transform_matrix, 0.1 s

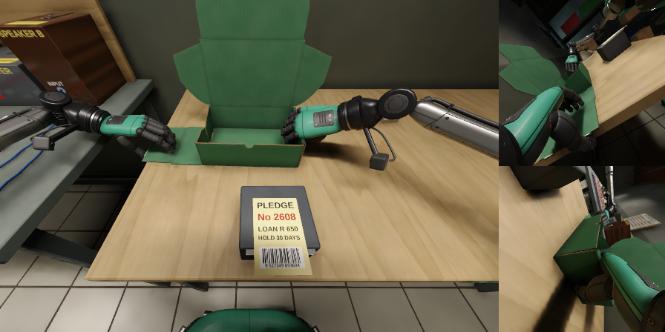R 591 -128 27, 54 12 -83, -6 99 11, 6, tips 15 40 124, 21 62 124, 4 60 124, -13 61 121, -27 63 109. L 563 250 5, 0 -47 -88, 1 88 -47, 67, tips 15 -4 124, 21 -86 125, 4 -86 125, -12 -86 122, -28 -88 109. Base. Head 0 30. Camera 232 0 334, 65 0 -76, 0 -100 0
right matrix: -0.840 -0.058 0.539 0.591 0.011 0.992 0.125 -0.128 -0.542 0.111 -0.833 0.027; gripper: 0.006; thumb: 0.015 0.040 0.124; index: 0.021 0.062 0.124; middle: 0.004 0.060 0.124; ring: -0.013 0.061 0.121; little: -0.027 0.063 0.109
left matrix: -1.000 0.008 0.000 0.563 0.007 0.885 -0.466 0.250 -0.004 -0.466 -0.885 0.005; gripper: 0.067; thumb: 0.015 -0.004 0.124; index: 0.021 -0.086 0.125; middle: 0.004 -0.086 0.125; ring: -0.012 -0.086 0.122; little: -0.028 -0.088 0.109
base: 0.000 0.000 0.000
head: 0.001 0.518

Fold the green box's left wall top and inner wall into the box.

right matrix: -0.833 -0.063 0.549 0.594 0.000 0.994 0.113 -0.129 -0.553 0.095 -0.828 0.005; gripper: 0.000; thumb: 0.017 0.056 0.118; index: 0.021 0.062 0.123; middle: 0.004 0.058 0.123; ring: -0.012 0.060 0.121
left matrix: -1.000 0.006 -0.004 0.566 0.007 0.883 -0.469 0.251 0.001 -0.469 -0.883 0.002; gripper: 0.050; thumb: 0.015 -0.012 0.124; little: -0.027 -0.088 0.109
base: 0.000 0.000 -0.001
